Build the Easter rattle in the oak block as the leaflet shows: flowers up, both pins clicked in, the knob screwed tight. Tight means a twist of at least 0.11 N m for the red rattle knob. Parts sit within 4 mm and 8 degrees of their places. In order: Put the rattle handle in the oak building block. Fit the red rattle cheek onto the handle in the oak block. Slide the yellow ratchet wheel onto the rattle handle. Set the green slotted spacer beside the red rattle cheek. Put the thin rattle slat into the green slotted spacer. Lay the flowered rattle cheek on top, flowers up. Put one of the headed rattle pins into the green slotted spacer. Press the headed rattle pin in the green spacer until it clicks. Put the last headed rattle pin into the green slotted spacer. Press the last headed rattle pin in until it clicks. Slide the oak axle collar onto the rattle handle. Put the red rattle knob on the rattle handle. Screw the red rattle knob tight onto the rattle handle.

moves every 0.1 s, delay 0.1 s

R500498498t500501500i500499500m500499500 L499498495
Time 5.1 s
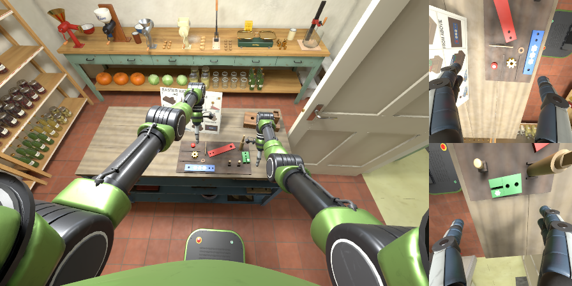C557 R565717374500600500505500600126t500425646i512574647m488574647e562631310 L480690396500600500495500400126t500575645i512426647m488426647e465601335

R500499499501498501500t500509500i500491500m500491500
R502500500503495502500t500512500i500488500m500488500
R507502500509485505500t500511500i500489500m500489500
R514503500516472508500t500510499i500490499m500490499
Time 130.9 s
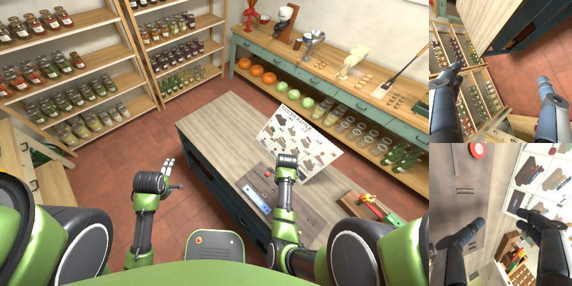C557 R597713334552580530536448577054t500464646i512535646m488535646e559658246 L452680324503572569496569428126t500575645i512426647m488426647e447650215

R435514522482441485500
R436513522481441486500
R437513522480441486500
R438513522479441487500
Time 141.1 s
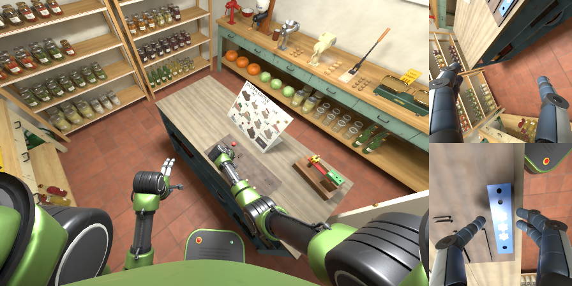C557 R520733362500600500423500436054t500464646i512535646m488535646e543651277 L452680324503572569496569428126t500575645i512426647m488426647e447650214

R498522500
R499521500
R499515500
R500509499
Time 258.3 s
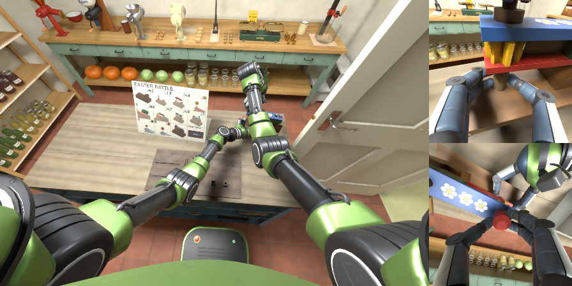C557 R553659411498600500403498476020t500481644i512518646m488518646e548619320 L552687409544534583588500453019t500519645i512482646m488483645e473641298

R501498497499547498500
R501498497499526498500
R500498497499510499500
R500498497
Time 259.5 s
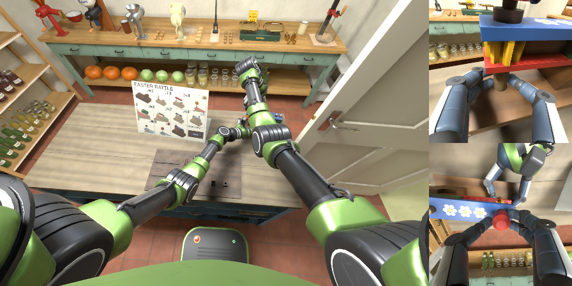C557 R553659411499600499400499495025t500478645i512520646m488521646e547610325 L552687409544534583588500453019t500519645i512482646m488483645e473641298

R500499499501431500500
R500499499501430499500
R500499499501430499500
R500499499502434500500
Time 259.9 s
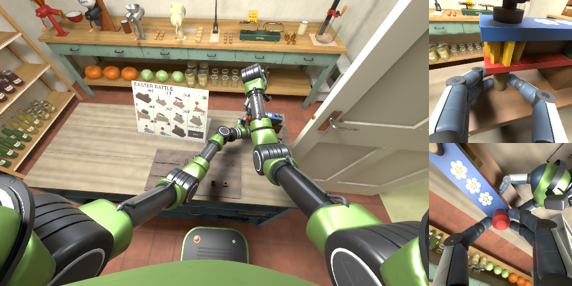C557 R553659411499600499433499426026t500478645i512521646m488521646e550624316 L552687409544534583588500453019t500519645i512482646m488483645e473641298

R500498500502453500500
R500498500502474500500
Ri500501500m500501500
hold
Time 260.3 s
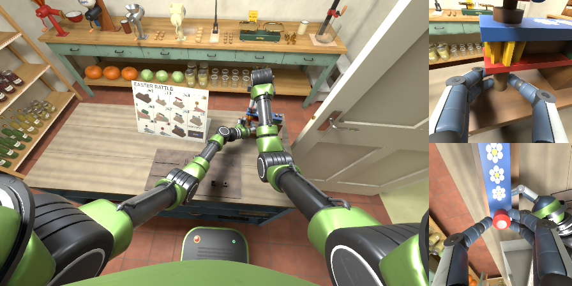C557 R553659411500600500477500403026t500478645i512521646m488521646e554630312 L552687409544534583588500453019t500519645i512482646m488483645e473641298

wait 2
Rt500504500i500495500m500496500
R499500498500501500500
R499500498500504500500m500496500
R499499499500510500500t500501500i500499500m500499500
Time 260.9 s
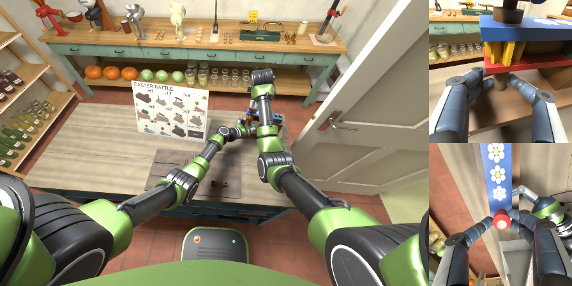C557 R553659411500600500478500402023t500480645i512520647m488520647e554630311 L552687409544534583588500453020t500519645i512482646m488483645e473641298

R500499499500528500500t500505499i500497499m500497499
R500499499499547500500t500508497i500494498m500494498
R500500498500560500500t500506497i500496498m500496498
R500499498500567499500i500496498m500495498
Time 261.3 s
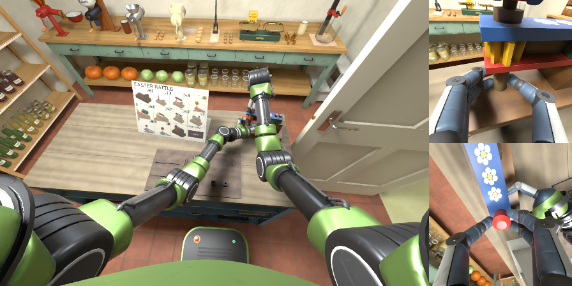C557 R553659411499600500454499411021t500481645i512519647m488519646e552628313 L552687409544534583588500453019t500519645i512482646m488483645e473641298

R500499498500569499500t500506498i500495498
R500498498500570499500t500508498m500494499
R500498498500569499500
R500498498500566498500i500494499
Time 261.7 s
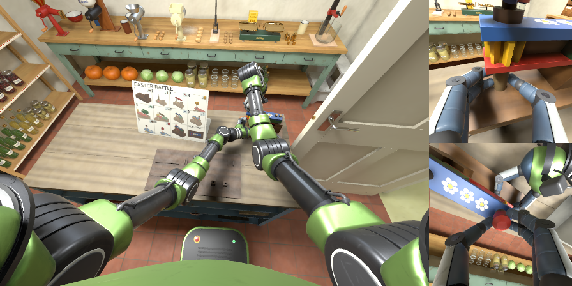C557 R553660411498600500406498467020t500481644i512518646m488519646e548619320 L552687409544534583588500453019t500519645i512482646m488483645e473641298

R501498497499548498500m500494498
hold
hold
hold
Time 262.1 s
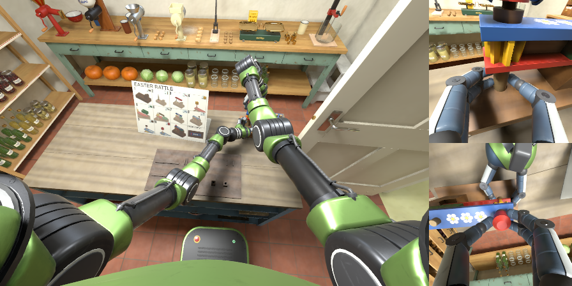C557 R553660410500600500403500525020t500481645i512518646m488518646e547605328 L552687409544534583588500453019t500519645i512482646m488483645e473641298

hold
hold
R500498499500497500500t500504499i500497499m500497499
R499498499500491500500t500499500i500499500m500499500
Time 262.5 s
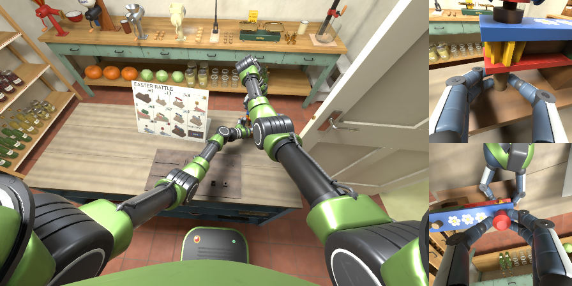C557 R553660410500600500404500527020t500481645i512518646m488518646e547604329 L552687409544534583588500453019t500519645i512482646m488483645e473641298

R499499499501473500500t500499500i500502500m500501500
R499499499501454500500t500497500i500503500m500503500
R499499498500439500500
R500499498500433500500
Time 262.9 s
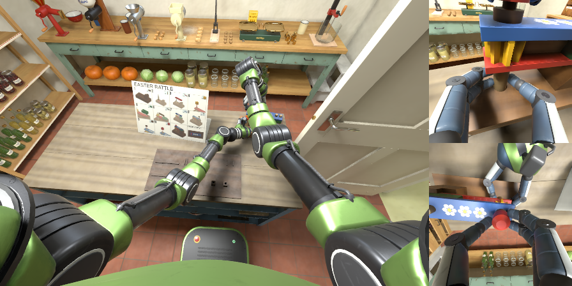C557 R553660411499600500400499495025t500478645i512521647m488520646e547611325 L552687409544534583588500453019t500519645i512482646m488483645e473641298

R500499499501431499500
R500499499501431499500
R500499499501430499500i500501500
R500499499501434500500
